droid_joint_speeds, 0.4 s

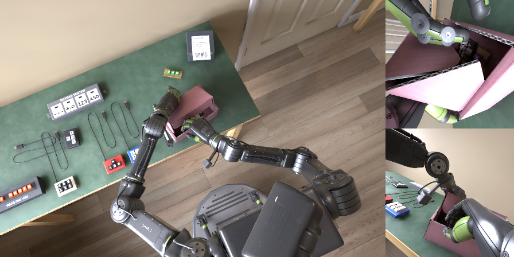R joints 23 13 -55 111 -12 -55 59, 467 85 89, 38 43 -82, 86 17 48, 13, tips 15 33 124, 21 61 125, 4 60 125, -13 61 121, -27 63 109. L joints 53 34 -63 85 50 -38 -46, 632 115 70, 67 14 -73, -20 98 0, 73, tips 14 -3 124, 21 -91 126, 4 -90 125, -13 -91 121, -27 -92 108. Torso joints 446. Base. Camera 146 178 1349, 25 -9 -96, -40 -91 -2

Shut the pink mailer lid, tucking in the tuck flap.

[-0.03, 0.02, -0.03, 0.03, -0.08, 0.02, 0.06, 0.85, 0.000, 0.000, 0.000, 0.000, 0.000, 0.000, 0.001, -0.002, 0.000, 0.000, 0.000, 0.000, 0.000, 0.000, 0.000, -0.34, 0.00, 0.18, 0.20, -0.90, 0.26, 0.23, 0.25, 0.002, 0.002, 0.003, 0.000, 0.000, 0.000, 0.000, 0.000, 0.000, 0.000, 0.000, 0.000, 0.000, 0.000, 0.000, -0.001, 0.000, 0.000, 0.000]
